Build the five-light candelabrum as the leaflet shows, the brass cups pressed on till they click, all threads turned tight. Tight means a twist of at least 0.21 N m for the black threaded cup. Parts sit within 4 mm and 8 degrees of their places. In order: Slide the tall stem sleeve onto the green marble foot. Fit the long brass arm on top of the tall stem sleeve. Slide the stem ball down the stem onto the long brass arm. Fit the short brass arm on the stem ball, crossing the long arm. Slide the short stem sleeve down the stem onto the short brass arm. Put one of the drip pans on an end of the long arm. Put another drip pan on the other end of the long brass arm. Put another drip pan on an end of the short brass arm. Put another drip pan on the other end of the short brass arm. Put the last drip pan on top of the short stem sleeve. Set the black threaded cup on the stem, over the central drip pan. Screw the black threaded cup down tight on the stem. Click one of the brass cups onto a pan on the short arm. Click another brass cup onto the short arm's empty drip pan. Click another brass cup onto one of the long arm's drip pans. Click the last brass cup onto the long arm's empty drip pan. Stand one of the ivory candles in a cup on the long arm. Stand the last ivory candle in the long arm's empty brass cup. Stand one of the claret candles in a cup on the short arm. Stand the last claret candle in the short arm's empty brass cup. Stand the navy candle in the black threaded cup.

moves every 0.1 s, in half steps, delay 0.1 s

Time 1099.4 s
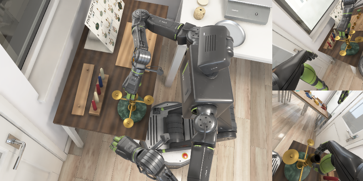C566 R512804380500600501474501403035t515522624i524572626m506573625r490542557l478541552e520775476 L505762302500600501576500435096t515512623i521394624m504394625r487393622l472396602e566762249

R500498500500400500500r500499506l501499505
R502498501500398500500
R503498502500396500500r500501503l500500503
R503498502500394500500r500500502e467494423
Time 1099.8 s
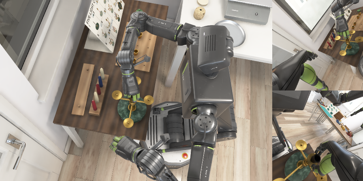C566 R511804380500600500547500412038t515520624i524574626m506573625r490541563l479540557e516776466 L505762301500600501576500435096t515512623i521394624m504394625r487393622l472396602e567762249

R502498501500394500500r500500502l500500502
R500498503500422500500e477484436
R502498501500464500500
R502498504
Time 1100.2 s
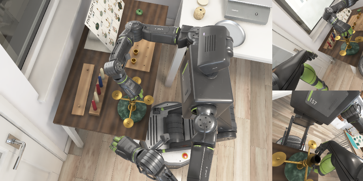C566 R511804379500600500591500458038t515520624i524574626m506573625r490541566l478539559e511774454 L505762301500600501576500435096t515512623i521394624m504394625r487393622l472396602e566762249

hold
hold
hold
hold
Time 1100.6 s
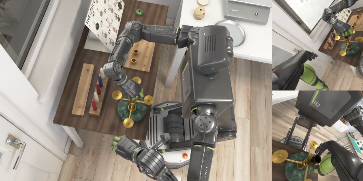C566 R511804380500600500591500459038t515520624i524574626m506573625r490541566l478540559e511774454 L505762302500600500576500434096t515512623i521394624m504394625r487393622l472396602e566762249

R503500500
R502500501
hold
hold
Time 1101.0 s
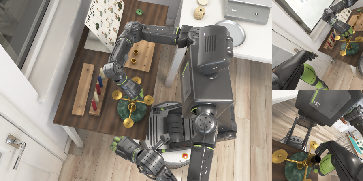C566 R511804379500600500591500459038t515520624i524574626m506573625r490541566l478540559e511774454 L505762301500600501576500435096t515512623i521394624m504394625r487393622l472396602e566762249

Rt500501500i500498500m500498500
R502500501t500512500i500487500m500488500
R503502502500508500500m500488500
R503500502500542500500t500506500i499497500m500495500
R502500504500578503500t501506498i499499499m500498498l501500499
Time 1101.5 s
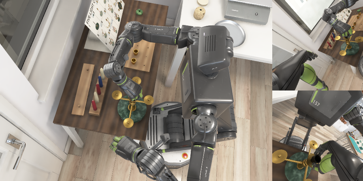C566 R511805379500600500588500453024t515526625i525565626m506566627r490541566l478540559e512775457 L505762301500600501576500435096t515512623i521394624m504394625r487393622l472396602e566762249

R502500504499596502500t502517494i498495497m500494496r500500497l501500498
R503500502497600500500t503525491i498488496m500488494l501500497e529494571
R502498501497602500500t503523492r500500497
R503498500499600502500t503524492i498486496m499485495r500500497l500500498
